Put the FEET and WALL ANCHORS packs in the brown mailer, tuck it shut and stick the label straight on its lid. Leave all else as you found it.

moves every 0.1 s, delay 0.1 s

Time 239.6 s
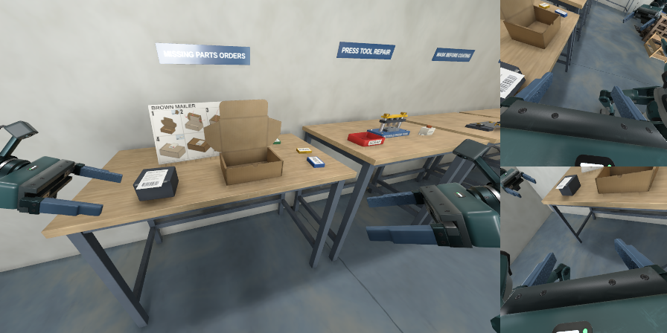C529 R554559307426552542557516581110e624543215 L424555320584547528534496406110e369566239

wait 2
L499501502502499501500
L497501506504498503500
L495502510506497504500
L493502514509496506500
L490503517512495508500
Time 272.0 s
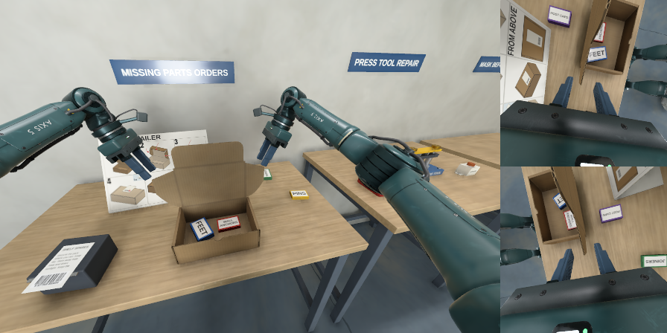C529 R508567377459591490478500597040e566542321 L423566357541591509522500403040e395536280

R500502500 L501501501
R498507500 L503506502
R495512499 L506513502
R492518498 L510519502
R492522497 L511522503
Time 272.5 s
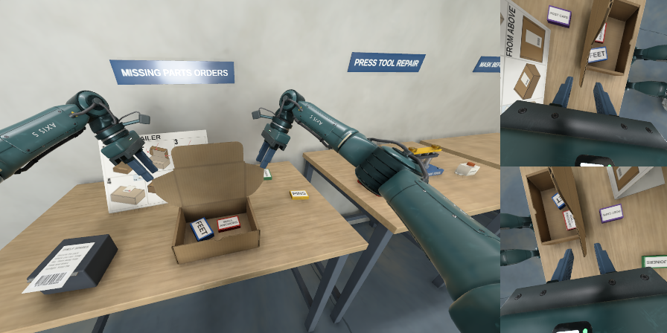C529 R507570377459591490478500597040e567544321 L425568357541591509522500402040e395538280

R493521498 L510520503
R495516499 L508516503
R496508499 L505508502
hold
hold
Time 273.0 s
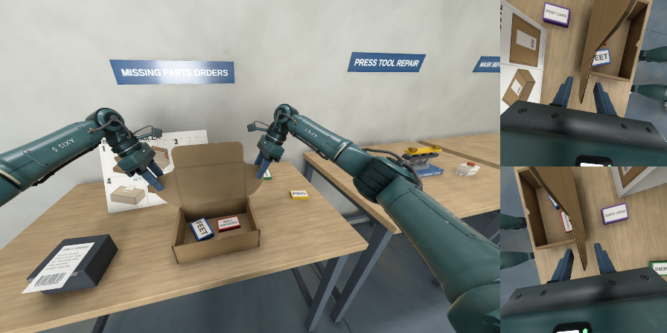C529 R504579376459591490478500597040e567549321 L429577359541591509522500403040e396542281

R500500500500500500460 L500500499500500500460
hold
hold
hold
hold
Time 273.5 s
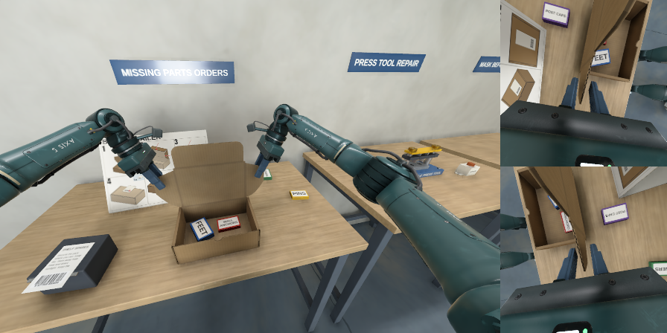C529 R504579376459591490478500598016e567549321 L429577358541591509522500403013e396542281

hold
hold
hold
hold
hold
R500500499501504500507 L500500499500495500507
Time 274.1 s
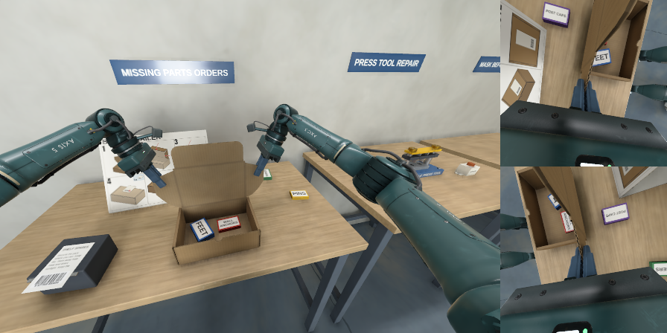C529 R504579376459591490478501597002e567549321 L429577358541591509522500403002e396542281

R501500497501510500500 L501500497500490500500
R501500494500515500500 L502500495500486500500
R501500493500517500500 L502500494500483500500e484499486
R500500493500518500500 L503501494500482500500e485497487
R499500494499519500500 L503501494500481500500
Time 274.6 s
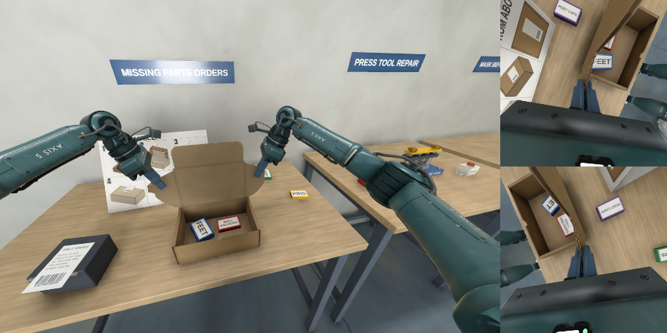C529 R504579373458591500500500600002e574551319 L430577356538591519544500410003e390542276

R499500494499519500500 L503501495500481500500
R498501493499519500500 L504501495500481500500
R498501493499519500500 L504501496499481500500
R497501494499518500500 L504501496499481500500
R497501494499518499500 L504501496500481500500
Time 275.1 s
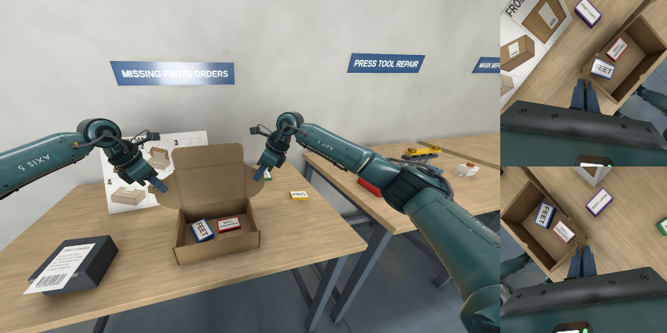C529 R503580370460591515534500594002e581552316 L432578354530590530572500430003e384542271

R497501494499519499500 L505501496500481501500
R496501494499519499500 L505501497500481501500
R496501495499519500500 L505501497500481500500
R496501495499518500500 L505501498500481500500
R495501495499518499500 L505501498500481500500
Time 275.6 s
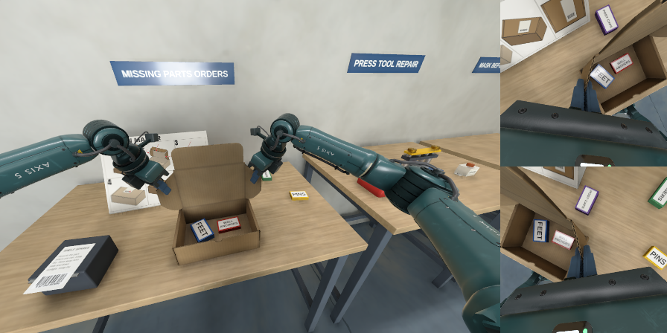C529 R501580367468590529567499574002e582552316 L435578352516590540593500462003e383540270

R495501496499519499500 L505501499500481501500
R495501496499519500500 L506501499500481501500e507492506
R495502495499518500500 L506502498500481501500e508490506
R496503493500518500500 L506502496501481501500e507495506
R496505490500519500500 L507504494501481501500e507498507
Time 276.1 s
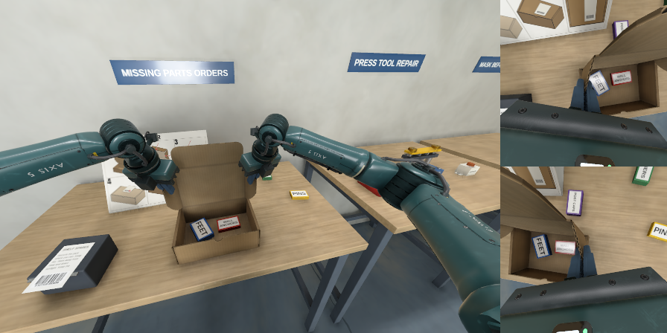C529 R499578365479590538586499550002e579550317 L438577351503590543600500493003e386536272

R496506488500519500500 L507505492502482501500e508496507
R497510486501518501500 L508508489503482501500
R498513483502517503500 L509512486503483500500
R501519479503512504500 L508518482504487499500
R503524476504507504500 L507523478506492500500
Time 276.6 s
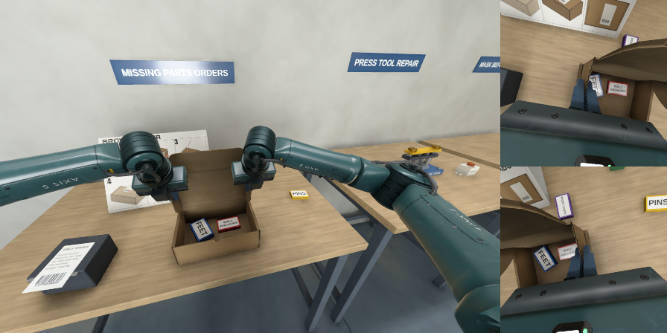C529 R497581358490586550598500520003e575551319 L443580345490587549597498524003e389535274

R505530477504501503500 L505528478506498501500
R506532480505498502500 L503530480505502502500
R506530484504497500500 L501529485504503503500
R505525489503497499500 L500524490503502503500
R503516494 L499515495500501502500
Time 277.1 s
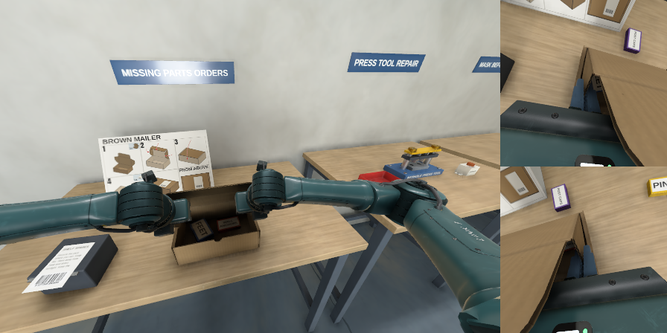C529 R499594348487579560598501520003e581559315 L445593335487579560597497524003e385541272

R502509498
hold
hold
R501503500498499500490 L499502500499500500521
hold
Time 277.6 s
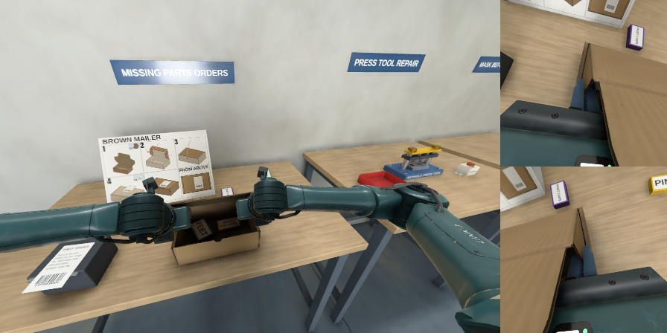C529 R500596347486578561598501521002e583561314 L445595334487578561597498523004e385543271

hold
hold
L501499499
L502496493
L503491486
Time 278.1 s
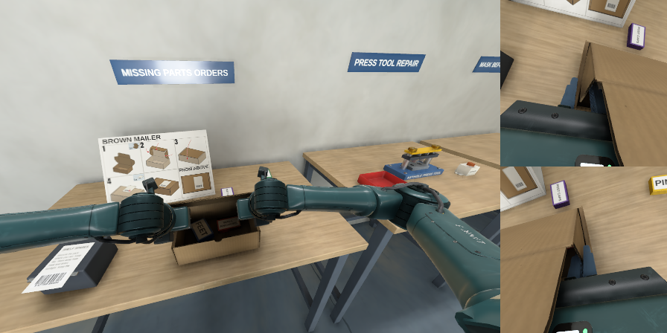C529 R500596347486578561598501521002e583561314 L446595333487579560597498523024e384543271

L503487479
L499486475e495489492
L482491479
L466495487
L465493498498503497500
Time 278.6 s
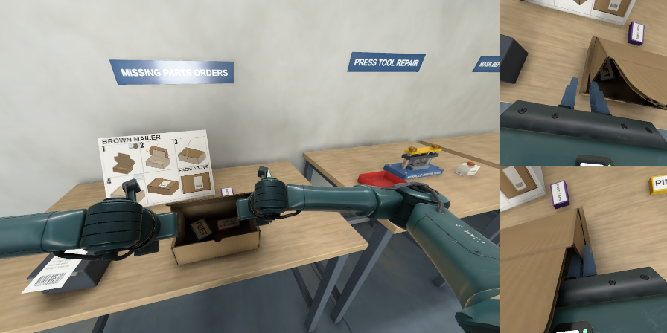C529 R500596347486578561598501521002e583561314 L439589322487579560597498523024e377540262

L474488509497507494500
L484482520496511492500
L492478526496513490500
L498476530496514488500
L501478531496514488500
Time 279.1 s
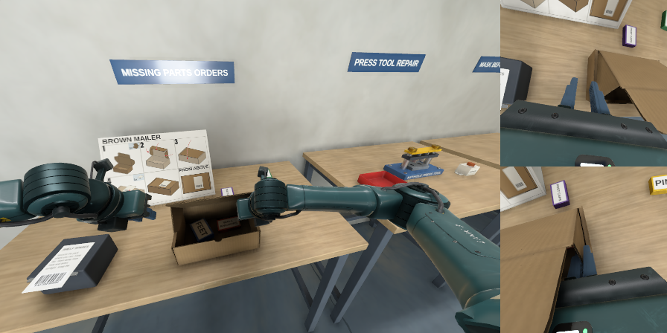C529 R500596347486578561598501521002e583561314 L431580331508582556599486507024e371539251

L506482531496514488500e506496512
L511488531496514488540
L517495532496514489540
L522503531496514489540
L526509529496514489540
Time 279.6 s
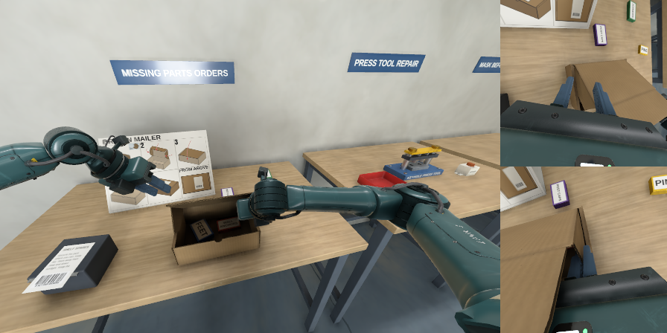C529 R500596347486578561598501521002e583561314 L436574348539581544592465484043e375539259

L529514525496514488540
L531517521497514488537
L532519518497514489500
L533520516496514489500
L533521515496514489500
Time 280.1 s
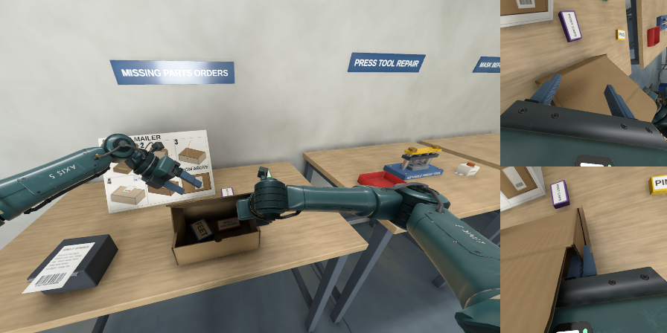C529 R500596347486578561598501521002e583561314 L452582360564572525576445465088e389549275

L530521512497513489500
L527520508497511490500
L522519502498508493500
L517517498499505496500
L512514496500502498500
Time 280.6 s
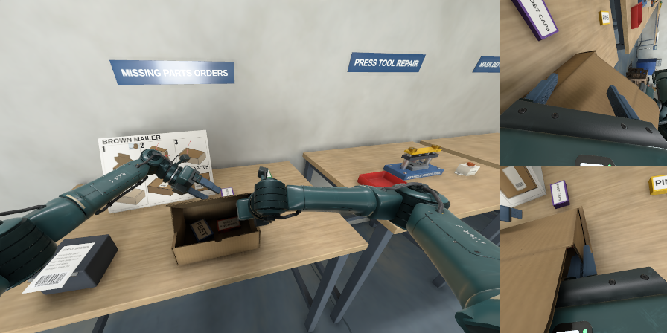C529 R500596347486578561598501521002e583561314 L467593364579561506557431455093e408558287

L509510497500501498500
L505506498499501499500
hold
hold
hold
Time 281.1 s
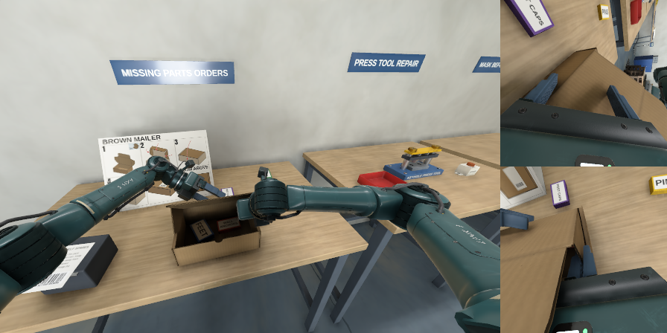C529 R500596347486578561598501521002e583561314 L470597363580560504555430454093e410561287

R501503500498500499522
L500500500500500500500
R500502500499500500500
hold
R500500500
hold
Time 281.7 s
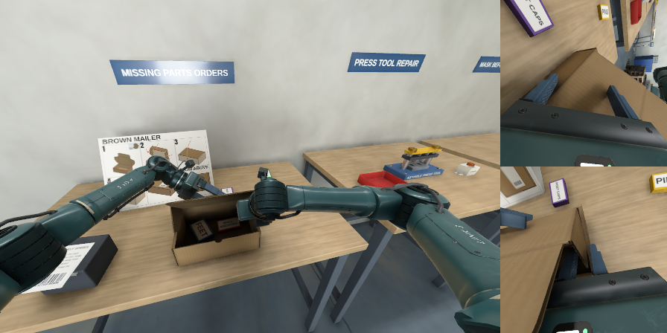C529 R500597347486579560598501521024e583561314 L470597363580560504555430454093e410561287

R501498496
R503492489
R505486482
R508483478
R518485483
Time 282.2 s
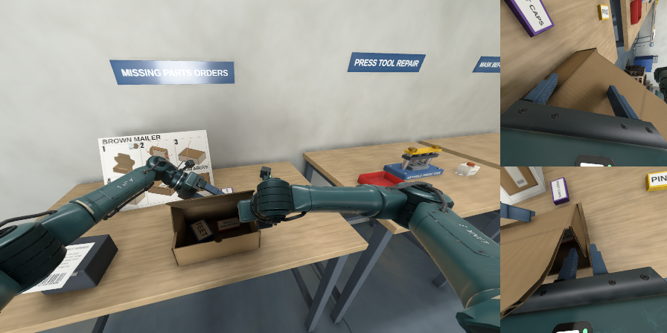C529 R502593341486579560598501521024e584560314 L470597363580559504555430455093e410561287

R531492495
R533496503498500501500e538492480
R522497504494501505500e531493482
R510496502491502509516e521495486
R504496501488502512500e517497487
